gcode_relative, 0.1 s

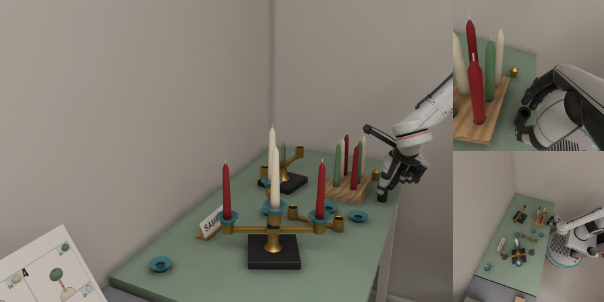R 433 38 55, 30 -6 -95, -10 -99 3, 44, tips 21 34 177, 34 99 178, 9 99 178, -14 57 94, -30 55 84. Base. Camera 144 1292 627, 55 -76 -34, -82 -58 -3

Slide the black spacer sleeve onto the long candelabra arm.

G91 G1 X1.4 Y-0.4 Z-3.1 A0.0 B0.0 C0.0 S33.9
M100 (thumb) 0.0 1.2 0.0
M100 (index) 0.0 -1.3 0.0
M100 (middle) 0.0 -1.6 0.0
